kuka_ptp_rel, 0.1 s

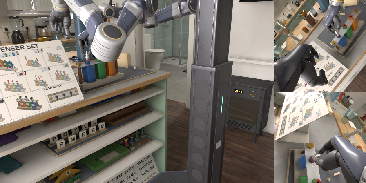R joints -15 78 -75 68 60 -62 22, 444 257 1065, -1 4 -100, 50 87 3, 1, tips 15 34 124, 16 57 125, 6 45 63, -10 42 56, -22 41 51. L joints 107 69 -54 111 95 -95 -20, 317 426 1155, 0 0 -100, -94 33 0, 22, tips 17 -21 106, 16 -73 108, 6 -43 74, -10 -40 66, -22 -39 60. Torso joints 667. Base. Camera -580 916 1247, 67 -67 -32, -71 -70 -3

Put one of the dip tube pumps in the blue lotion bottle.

R: PTP_REL {A1 -0.02, A2 -0.53, A3 -0.19, A4 -0.13, A5 -0.32, A6 0.40, A7 -0.07}
R: GRIP(0.1)
